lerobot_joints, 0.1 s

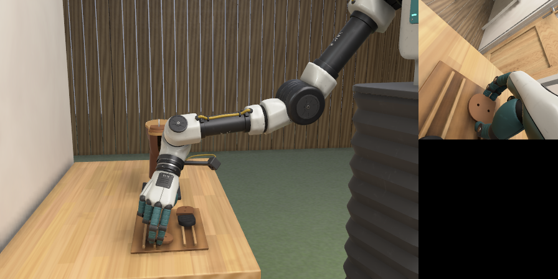R joints 29 11 55 47 -65 -88, 553 -237 24, 22 -4 -98, 39 92 5, 45, tips 15 17 124, 23 77 125, 6 77 125, -10 40 64, -21 40 58. Torso joints 448. Base. Camera 731 650 420, -31 -93 -20, -95 32 0
{"j1.pos": 29.2, "j2.pos": 10.8, "j3.pos": 54.8, "j4.pos": 47.5, "j5.pos": -65.2, "j6.pos": -87.8, "grip.pos": 47, "thumb_x.pos": 15.1, "thumb_y.pos": 16.5, "thumb_z.pos": 124.1, "index_x.pos": 23.5, "index_y.pos": 76.8, "index_z.pos": 125.2, "middle_x.pos": 6.4, "middle_y.pos": 77.0, "middle_z.pos": 125.1, "ring_x.pos": -10.0, "ring_y.pos": 40.2, "ring_z.pos": 64.3, "little_x.pos": -21.0, "little_y.pos": 39.5, "little_z.pos": 58.2, "t1.pos": 448.0, "forward.pos": 0.0, "left.pos": 0.0, "turn_left.pos": 0.0}

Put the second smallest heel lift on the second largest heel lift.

{"j1.pos": 28.2, "j2.pos": 11.0, "j3.pos": 58.6, "j4.pos": 46.8, "j5.pos": -67.1, "j6.pos": -85.5, "grip.pos": 32, "thumb_x.pos": 16.1, "thumb_y.pos": 29.8, "thumb_z.pos": 122.2, "index_x.pos": 23.5, "index_y.pos": 68.8, "index_z.pos": 124.2, "middle_x.pos": 6.4, "middle_y.pos": 68.0, "middle_z.pos": 123.1, "ring_x.pos": -10.0, "ring_y.pos": 40.2, "ring_z.pos": 61.3, "little_x.pos": -20.0, "little_y.pos": 39.5, "little_z.pos": 55.1, "t1.pos": 448.0, "forward.pos": 0.0, "left.pos": 0.0, "turn_left.pos": 0.0}
